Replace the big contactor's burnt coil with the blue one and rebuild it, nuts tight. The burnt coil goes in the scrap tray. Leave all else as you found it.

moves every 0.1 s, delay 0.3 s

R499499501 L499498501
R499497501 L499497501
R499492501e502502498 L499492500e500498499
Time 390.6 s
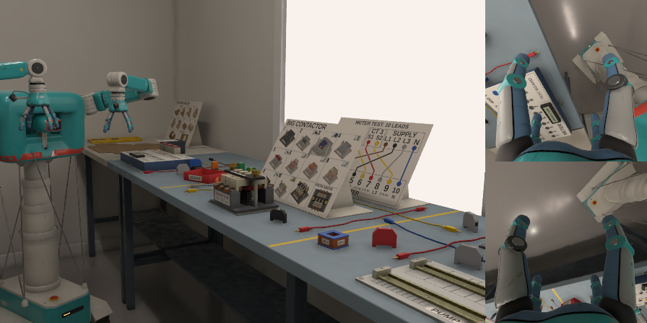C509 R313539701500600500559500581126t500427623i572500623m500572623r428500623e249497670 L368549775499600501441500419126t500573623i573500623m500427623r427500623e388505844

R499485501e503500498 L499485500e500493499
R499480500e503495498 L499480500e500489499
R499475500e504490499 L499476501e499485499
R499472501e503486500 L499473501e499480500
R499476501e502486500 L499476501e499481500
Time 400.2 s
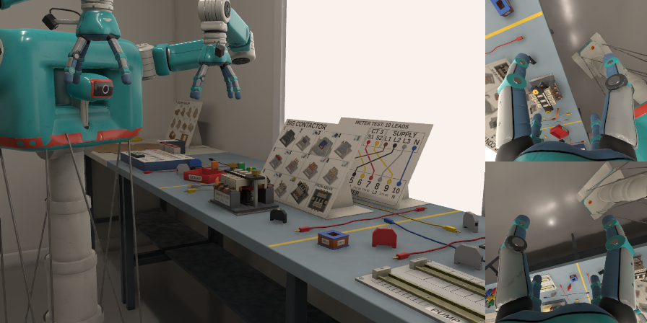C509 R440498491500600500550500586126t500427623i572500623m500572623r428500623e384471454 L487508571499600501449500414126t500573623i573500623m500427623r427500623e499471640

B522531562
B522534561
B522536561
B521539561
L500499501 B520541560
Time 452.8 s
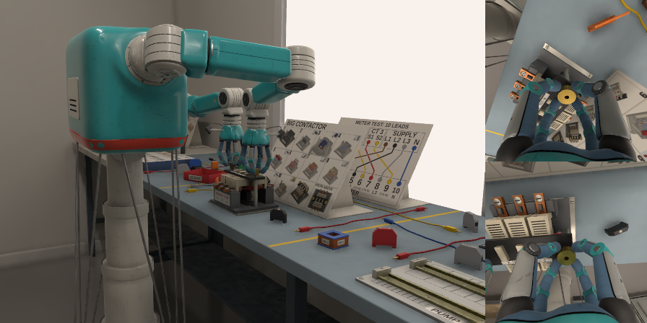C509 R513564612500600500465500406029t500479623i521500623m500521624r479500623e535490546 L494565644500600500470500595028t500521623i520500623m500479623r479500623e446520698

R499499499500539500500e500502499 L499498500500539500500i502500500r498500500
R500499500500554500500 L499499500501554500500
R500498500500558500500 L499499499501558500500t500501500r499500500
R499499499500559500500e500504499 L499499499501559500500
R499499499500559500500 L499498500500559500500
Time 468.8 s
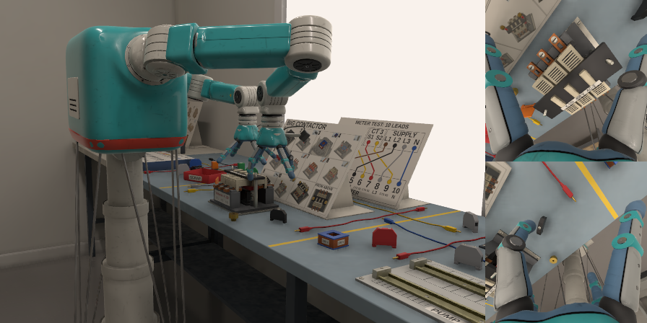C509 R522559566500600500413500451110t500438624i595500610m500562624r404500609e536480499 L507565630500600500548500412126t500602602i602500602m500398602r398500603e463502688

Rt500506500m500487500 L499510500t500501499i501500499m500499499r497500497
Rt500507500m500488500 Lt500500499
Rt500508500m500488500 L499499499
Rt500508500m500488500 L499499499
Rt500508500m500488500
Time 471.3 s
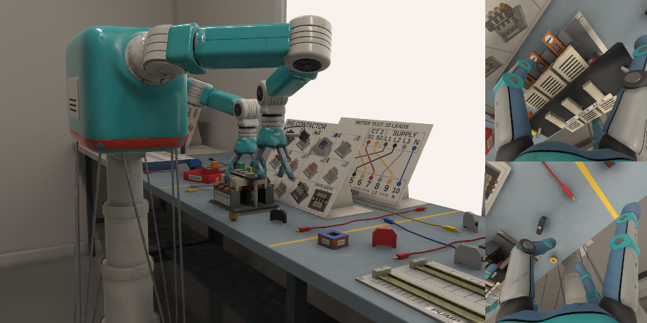C509 R522559566500600500413500451044t500471623i592500612m500528623r404500609e536480499 L506574630500600500548500412126t500600605i559500623m500404608r425500621e462507686

Li488500500
Lt500501500i496500500r502500501
Ri504500497 Lt500496504i492500500m500508506r512500505
Lt500490508i481500497m500517511r524500507
Lt500486511i472500494m500525515r534500508
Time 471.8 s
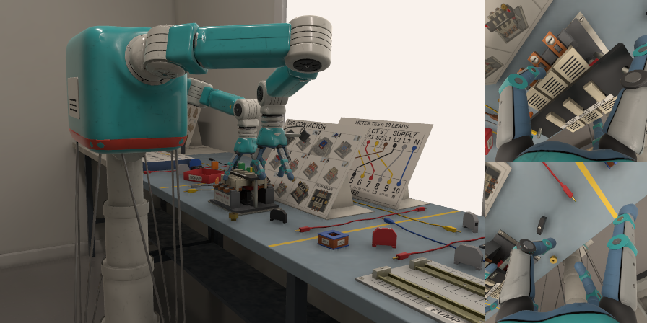C509 R522559566500600500413500451044t500471623i590500614m500528623r404500609e536480499 L507574630500600500548500412126t500600604i547500623m500404608r422500620e462507686

Ri503500497 Lt500488508m500523513r533500507
Ri503500497 Li471500494
Ri503500497 L500500500500500499500
Ri502500498 Lt500491506
hold
hold
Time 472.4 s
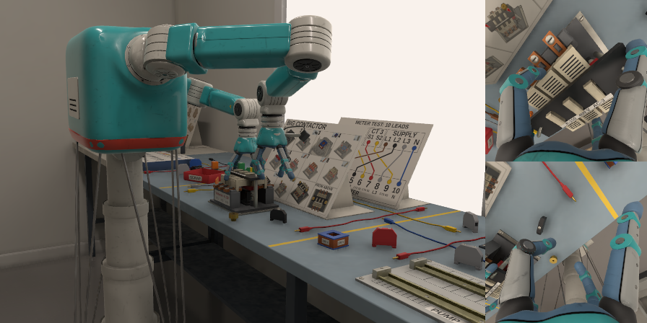C509 R522559566500600500413500451044t500471623i593500612m500528623r404500609e536480499 L506574630500600500548500412126t500594610i546500623m500409612r426500622e462507686

Ri504500496
L499497499
L499489499
L500481499
L500474499
R498499503 L498466501
R496499513502500501500 L493457506500498500500i471499493m501521511r531499506
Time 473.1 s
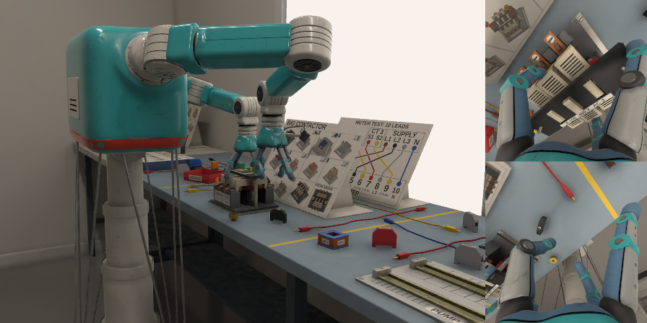C509 R522559566500600500413500451044t500471623i592500612m500528623r404500609e536480499 L507570630500600500548500412126t500594609i546500623m500409612r426500622e463505687

R493499526503500502500 L486459515500495500500
R489500539505501502500 L474481529500491500500
R487500548506501503500 L466502540500488500500t501491506i471499493m501520510r531499506
R487500551506500503500 L462512544500487500500
R487499551506500503500 L462514544500487501500t501491506i471499493m501520510r531499506
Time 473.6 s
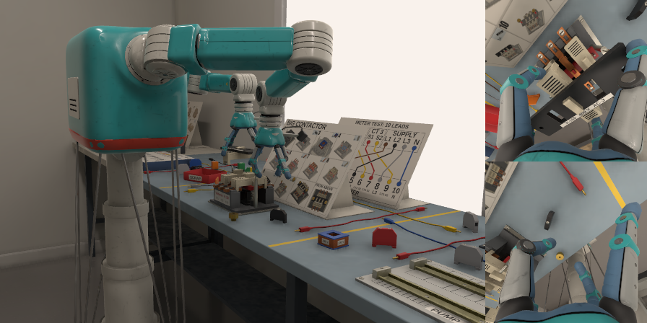C509 R520559577497600505413500451044t500471623i592500612m500528623r404500609e538483508 L501553637501600500555500416126t500594609i546500623m500409612r426500622e458496696

R486499551507500503500 L463515542500487501500t501492506i471499493m501520510r531499506
R486500550507500503500e497510539 L463514542500487500500t501492506i471499493m501520510r531499506
R487500549506500503500 L463514543500487500500t501492506i471499493m501520510r531499506
R489500543505500503500 L463514544500487500500t501491506i471499493m502519510r531499506
R492499532505500502500 L463514543500487501500t501492506i471499494m502519511r531499506
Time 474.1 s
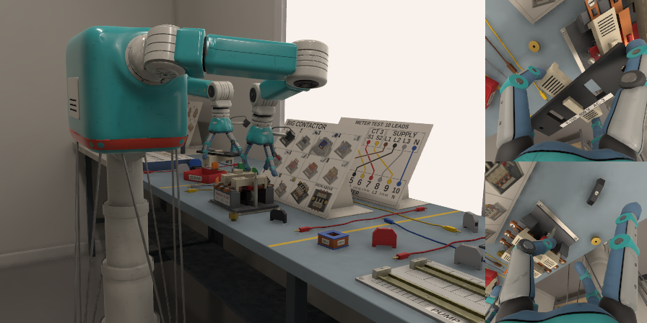C509 R513560605491598516413500451044t500471623i592500612m500528623r404500609e538490529 L481562661500600500574500432126t500594609i546500623m500410612r426500622e433498715

R494499520 L463514542500487501500t501492506i471499494m502519511r531499506
R497499508 L463513541500487500500t501492506i471499494m502519511r531499506
R499499502501501500500 L463513543501487500500t501492506i471499494m502519511r531499506
L463514543501487500500t501492506i471499493m502519510r531499506
R500499498500500500500 L466517539500488500500t501492505i471499493m502519510r531499506
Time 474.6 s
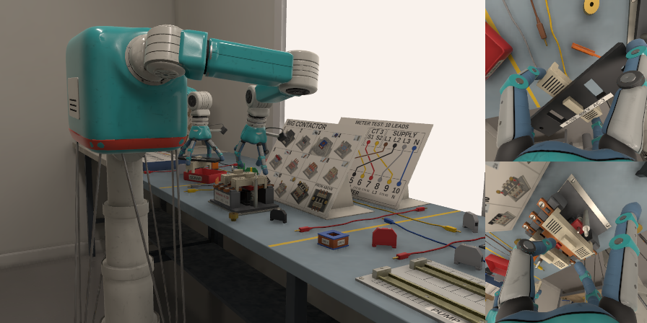C509 R509560621488597522413500451044t500471623i592500612m500528623r404500609e536493541 L461570685500600500588500453126t500594609i547500623m500409612r426500622e404494724

R499498499 L473523531500490500500t501492505i471499493m502519510r531499506
L483527521500494500500t502492506i471499494m502519510r531499506
L492525509500497500500t502492506i471499494m502519510r531499506
R500499499 L498518502500499500500t502492506i471499494m503519510r531499506
L500508499t502492506i471499494m503518510r531499506
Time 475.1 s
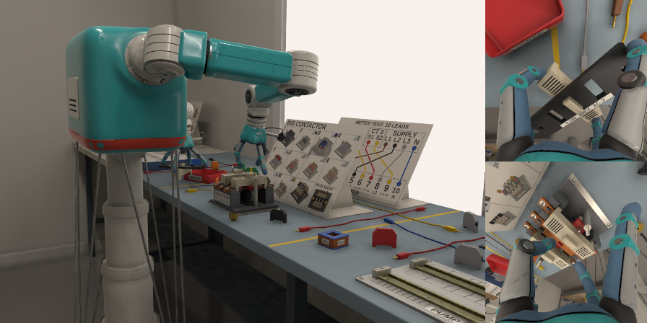C509 R509560621488597522412500452044t500471623i592500612m500528623r404500609e536493541 L445582704500600500596500471126t500594609i547500623m500409612r426500622e387490724

Lt502492506i471499494m503518510r531499506
Lt502492506i471499494m503518510r531499506
Lt502492506i471499494m503518510r532499506
Lt502492506i471499494m503518510r532499506
Lt502492506i471499494m503518510r532499506
L500500500t502492505i470499494m503518510r531499506
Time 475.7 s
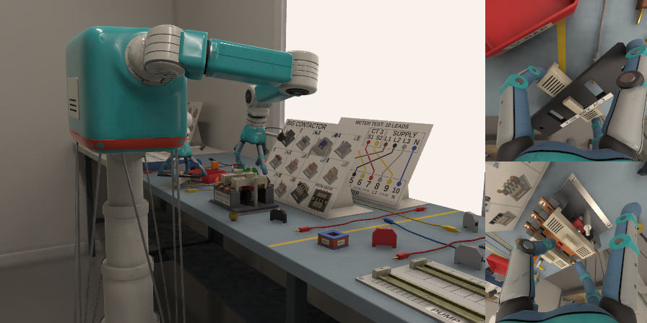C509 R509560621488597522412500452044t500471623i592500612m500528623r404500609e536493541 L445588704500600500596500472126t500594610i547500623m500409612r426500622e387493724

L500502500t502492505i470499494m503518510r531499506
L499503500t502492505i470499494m503518510r532499506
L499503500t502492505i471499493m504518509r532499506
L499503500t502492505i471499493m504518509r532499506
L499498500t502492506i471499493m504518510r532499506
Lt503492506i471499493m504518510r532499506
Lt503492506i471499493m504518510r532499506
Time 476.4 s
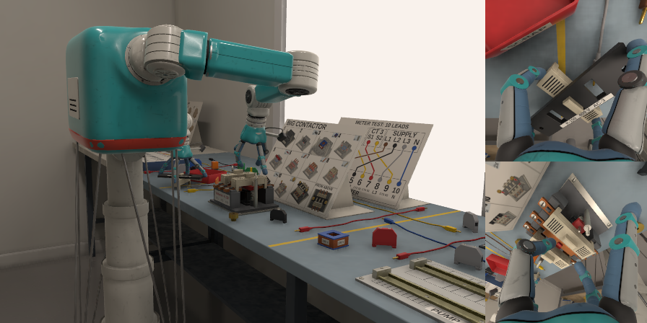C509 R509560621488597522412500452044t500471623i592500612m500528623r404500609e536493541 L445589704500600500596500472126t500594609i546500624m500409612r426500622e388495724

Lt503492506i470499494m504518510r532499506
Lt503492506i471499494m504518510r532499506
Lt503493506i471499494m504518510r532499506
R499501500 Lt502495504i479499497m503512508r522499506
R499508499 Lt501498501i494500500m501503502r506500502
R500516499 Lt500501499i501500500m500499499r499500500
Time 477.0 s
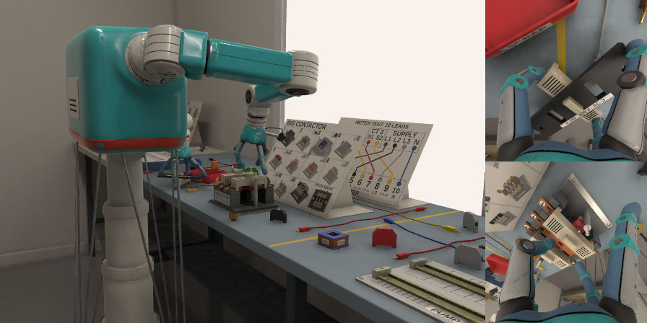C509 R509560621488597522412500452044t500471623i592500612m500528623r404500609e536493541 L445589704500600500596500472126t500594609i547500624m500409612r426500622e388494724

R500518499 Lt500503498i502500500m500498498r498500499
R499515499 L499499499t500504497i503500500m500496498r497500499
R499508499 Lt500504497i505500500m500495497r496500498
Lt500506495i523500499m500489490r479500486
Lt500506494i532500494r474500481
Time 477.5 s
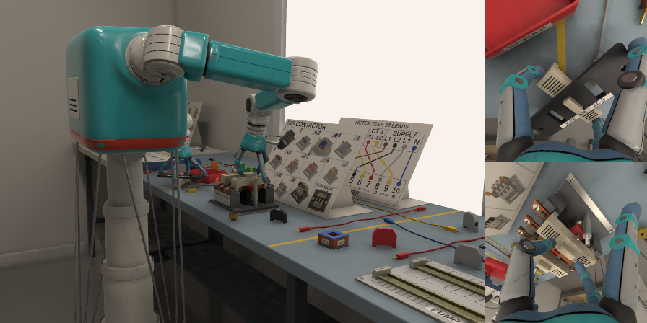C509 R509567621488597522412500452044t500471623i592500612m500528623r404500609e535497541 L445589704500600500596500472126t500596608i549500624m500407610r424500621e388494724

Li535500487
Lt500503496i532500481m500498497
Li525500482m500501501r496500496
Rt500501499
Lt500500501
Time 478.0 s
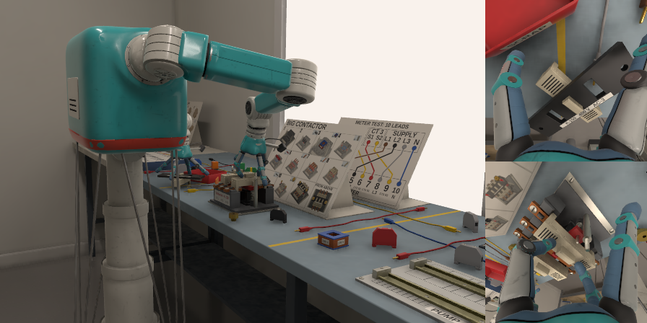C509 R509569620488597522412500452044t500471623i592500612m500528623r404500609e535499541 L445589704500600500596500472126t500604600i587500615m500397601r400500604e388494724

Lt500499502
L500496500
Rt500499501m500501501 L500487500
L499476499
L500463496
